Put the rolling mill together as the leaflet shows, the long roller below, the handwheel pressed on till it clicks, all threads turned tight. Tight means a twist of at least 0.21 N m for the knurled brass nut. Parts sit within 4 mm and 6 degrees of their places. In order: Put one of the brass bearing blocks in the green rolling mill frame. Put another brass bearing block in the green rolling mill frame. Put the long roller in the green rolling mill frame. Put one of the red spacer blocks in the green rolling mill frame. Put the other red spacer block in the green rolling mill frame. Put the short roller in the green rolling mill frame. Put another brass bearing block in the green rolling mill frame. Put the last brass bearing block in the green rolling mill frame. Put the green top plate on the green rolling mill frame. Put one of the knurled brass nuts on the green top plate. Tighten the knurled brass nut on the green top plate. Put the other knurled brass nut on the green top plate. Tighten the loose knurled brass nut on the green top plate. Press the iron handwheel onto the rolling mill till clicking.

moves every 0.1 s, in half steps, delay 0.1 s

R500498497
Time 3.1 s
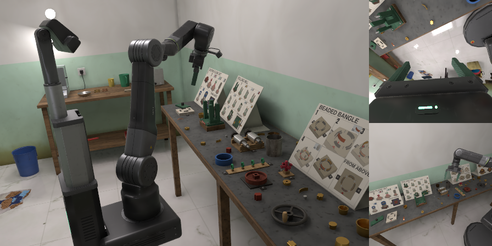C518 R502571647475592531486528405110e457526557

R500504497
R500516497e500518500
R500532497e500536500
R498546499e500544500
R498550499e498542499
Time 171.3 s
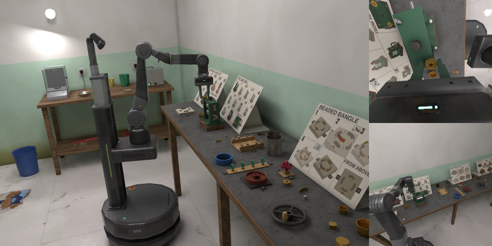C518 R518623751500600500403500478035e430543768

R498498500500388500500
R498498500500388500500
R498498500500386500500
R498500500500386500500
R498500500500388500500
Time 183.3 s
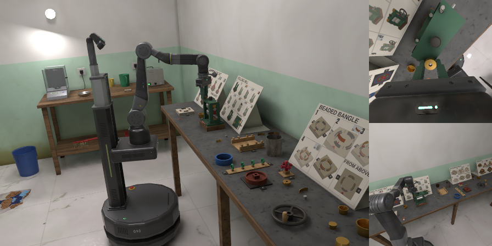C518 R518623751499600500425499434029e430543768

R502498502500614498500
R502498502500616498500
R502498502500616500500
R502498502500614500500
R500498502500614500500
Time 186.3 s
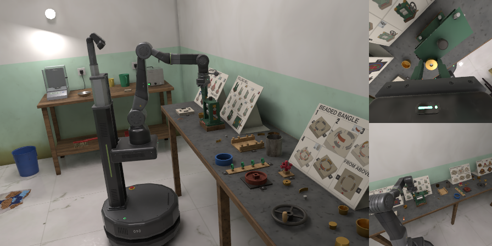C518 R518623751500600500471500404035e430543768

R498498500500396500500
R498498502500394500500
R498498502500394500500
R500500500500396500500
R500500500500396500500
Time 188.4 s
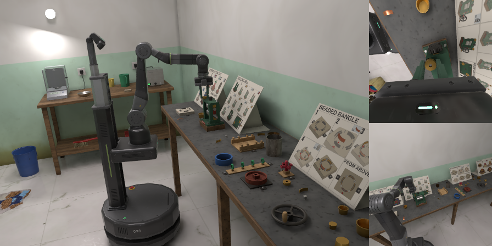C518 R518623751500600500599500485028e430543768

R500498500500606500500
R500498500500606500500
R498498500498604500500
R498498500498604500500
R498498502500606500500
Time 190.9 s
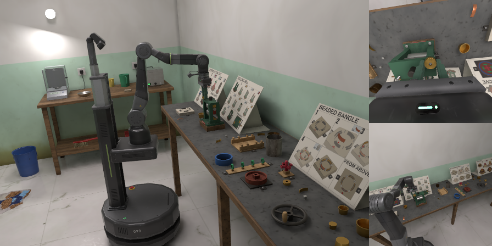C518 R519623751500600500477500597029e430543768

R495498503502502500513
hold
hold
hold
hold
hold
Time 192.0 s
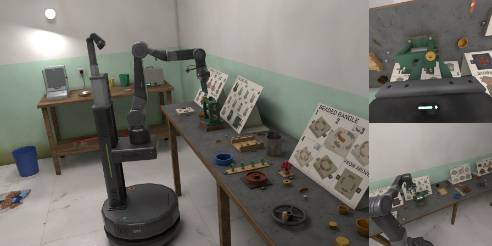C518 R519612751512599499479504598042e424542768

R506464499495500462500
R508472500496500467500
R506478499495500473500
R502488498497500485500
R500496500
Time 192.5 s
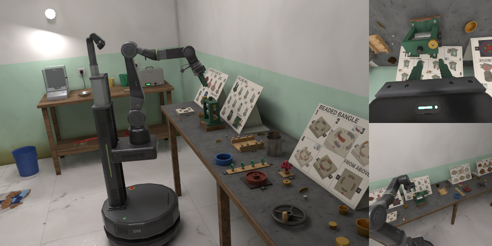C518 R521604751540591494481514597042e408541768

hold
hold
hold
B500497501
B501491502
B502484503
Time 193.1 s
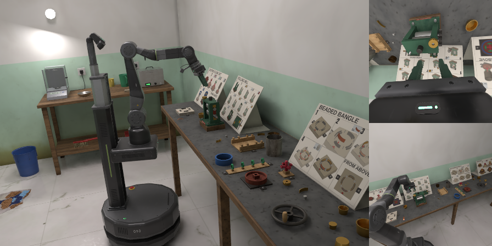C518 R521604750541591494481515597042e407541766

B502477505
B503470506
B503464508
B504458509
B505453510
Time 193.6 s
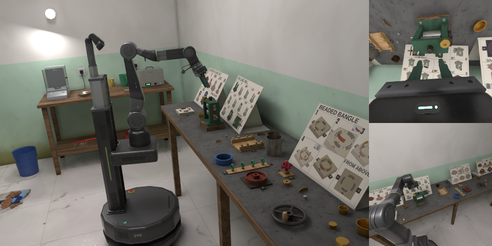C518 R524604738541591495479515597042e409541750

B506448511
B506443512
B506439513
B506436514
B507433515
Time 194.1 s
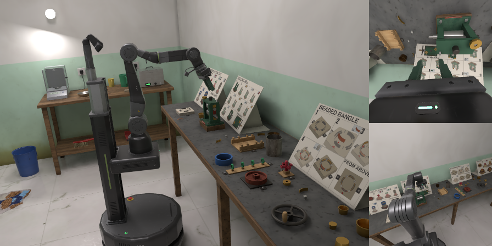C518 R529604714541591497475515596042e414541720

B508430515
B508427515
B508426516
B508426516
B508426516
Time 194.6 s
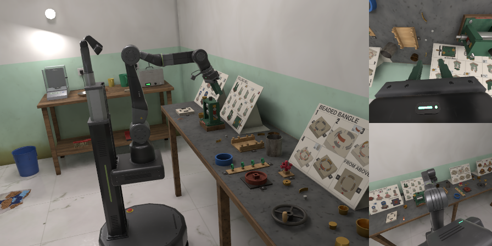C518 R537604688541591499470515594042e421541691

B507427515
B507428515
B507430515
B507432515
B507435514
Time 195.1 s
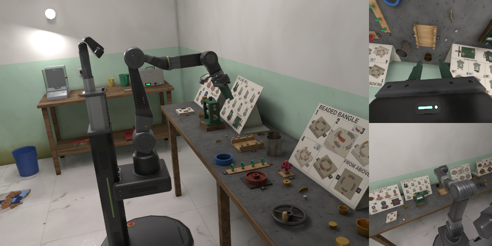C518 R547604657541591501465515592042e431541654

B507439513
B506443512
B505448511
B505453510
B504458509
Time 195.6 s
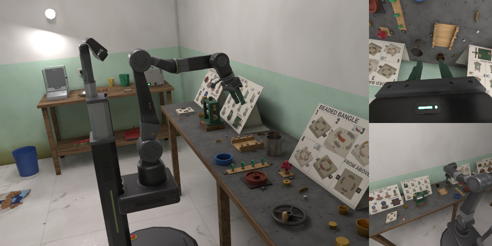C518 R558604631541591504460514590042e443541620

B504464508
B503470507
B502477505
B501483503
B501490502
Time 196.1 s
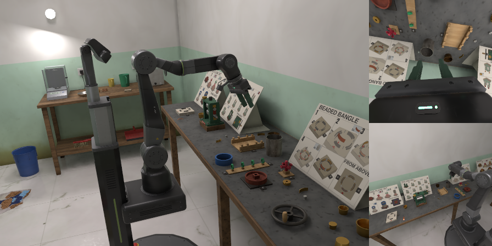C518 R563604620541591505458514589042e448541608

hold
hold
hold
hold
hold
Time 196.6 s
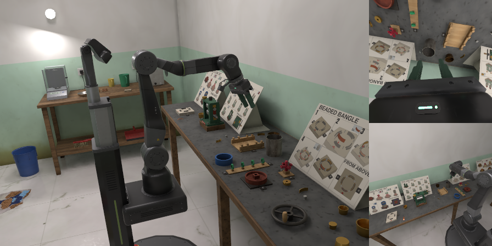C518 R564604618541591505457515589042e449541606

R500500500481458498500
R500500500462416495500
R498500499453398495500
R498498499453396495500
R500498500453396495500
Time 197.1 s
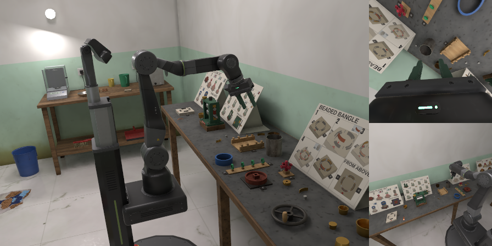C518 R564604618541591504414537535042e449541606

R500500500453398495500
R499500502453398495500
R497500501455396496500
R498498499455396496500
R500500496456402494500
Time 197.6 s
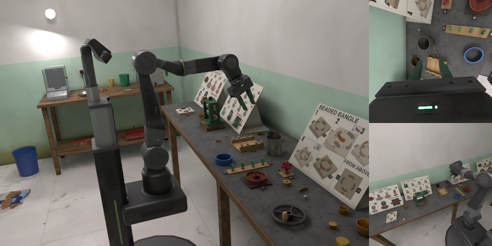C518 R564604618541591504430534437042e449541606

R505508485468432493500
R511516468479464492500
R517524451482476491500
R523530440479474488500
R525534434477472489500
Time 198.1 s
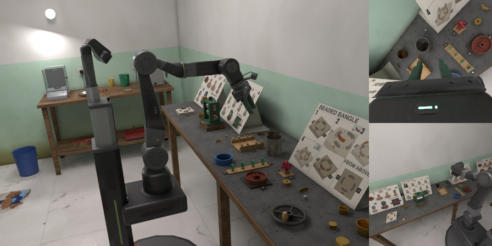C518 R567608610545589502463520409042e449541606

R523536434477472489500
R524536432476472490500
R523534431473472491500
R523534431472472493500
R523534435474472494500
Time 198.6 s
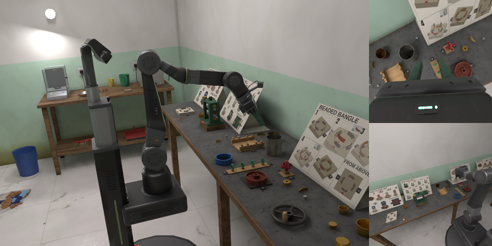C518 R574618590554584495493498400042e455541606

R519530443477476498500
R515524452480482499500
R513522460483484503500
R511522459485482508500
R513528451486478515500
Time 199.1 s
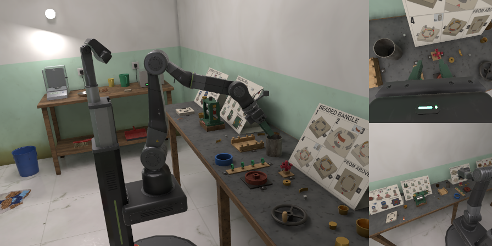C518 R578625577554584491512481403042e464542604

R514532444485476522500
R514534444488474525500
R512532448491474527500
R511530450493474528500
R511530450495474529500
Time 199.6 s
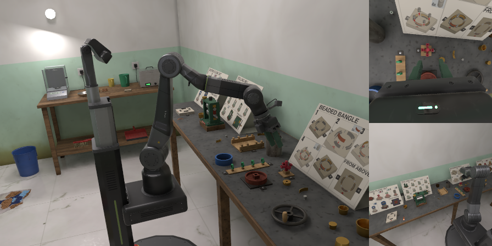C518 R582634563535593493540478411042e481546599

R508530451497474530500
R508530453499474530500
R507528454499474529500
R507532454502476528500
R506544461501480525500
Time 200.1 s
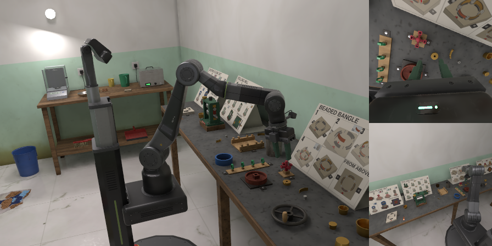C518 R585643550510599498564492424042e500555590

R506558470501482521500
R502564483501490512500
R498558495500496504500
R496534500
R499510502
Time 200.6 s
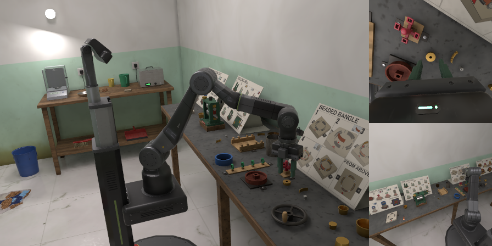C518 R586657545500600500571500430042e510562586

R497500501
hold
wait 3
R497496501
hold
hold
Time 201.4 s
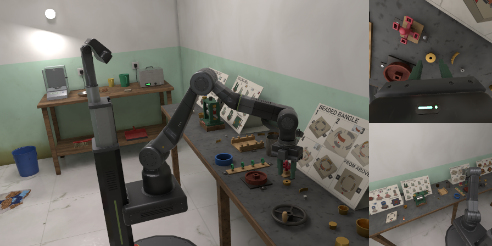C518 R585657545500600500571500430042e510563586

hold
R501518503
R503536504
R503538504
R499524502
R497516501501500498500
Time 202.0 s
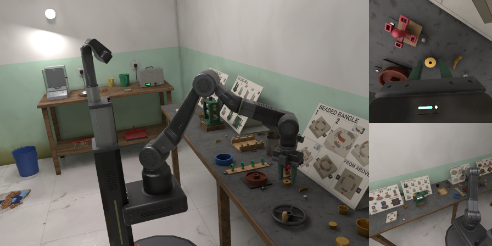C518 R586664545500600500571500430042e513565585

R497514501
R497510501
hold
hold
R499496502500500500460
R499498502500500500460
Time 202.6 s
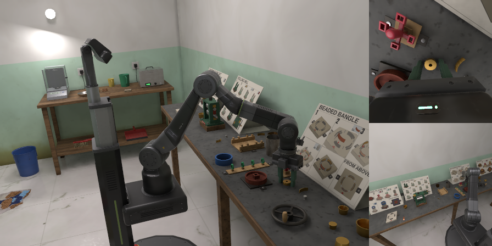C518 R586666545500600500571500430042e513565585

R497498501500500500460
R497498501
R497498501500500500470
hold
hold
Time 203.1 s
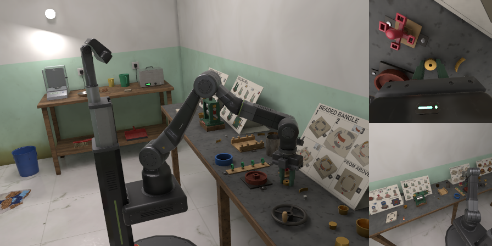C518 R586667545500600500571500430029e514565585

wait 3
R497464501
R498428504
R496404513500496496500
R493402528499494488500
R489418546500490482500
R487442558499488479500
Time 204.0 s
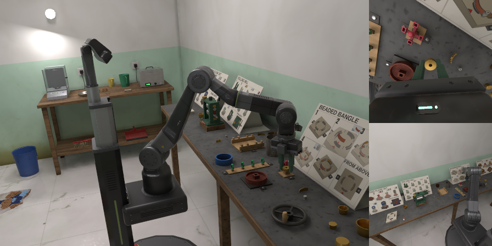C518 R586649548504600500573497431029e506559588

R490466557497488479500
R490480553496490480500
R487486563497488479500
R483482581498484472500
R478478596495480469500
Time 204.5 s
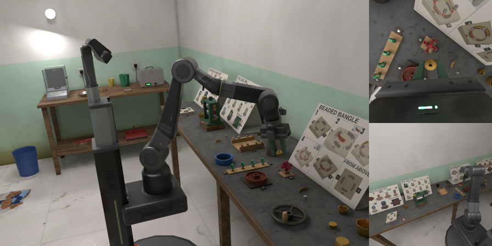C518 R583640563523597499577481440029e490550597

R476476604493478468500
R474476608494478471500
R473476609495478473500
R473476611496478476500
R473476611495478478500
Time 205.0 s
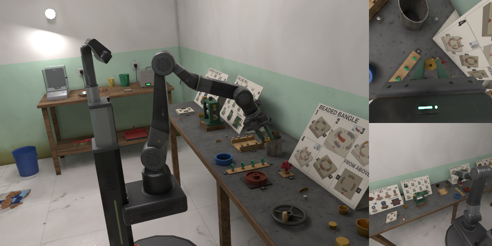C518 R578635591548587501579457457029e467542606

R473478611496478480500
R473478611498478486500
R473478611499478488500
R471480610500478491500
R474482599500478496500
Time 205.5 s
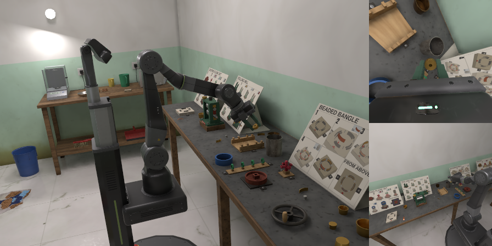C518 R570629620561579509578442474029e453541607

R477484584501482498500
R480488573502484501500
R482490569502484501500
R479486581501482503500
R472482598497480505500
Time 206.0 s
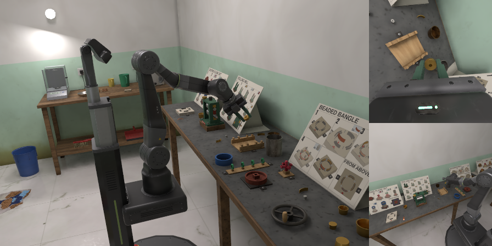C518 R564625645560577520580441488029e450541607

R467482609494478508500
R466484610491478509500
R465484608489478513500
R465482608486478515500
R465482608485478517500
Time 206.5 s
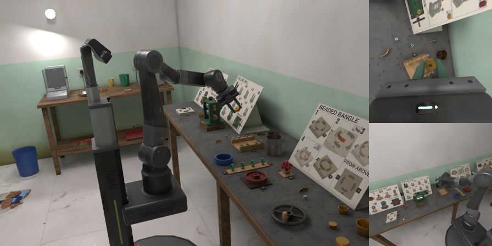C518 R555620673549584524585448509029e455541613

R465484608484478519500
R464484607481478522500
R464484605480478523500
R464484601479478525500
R465484594481480526500
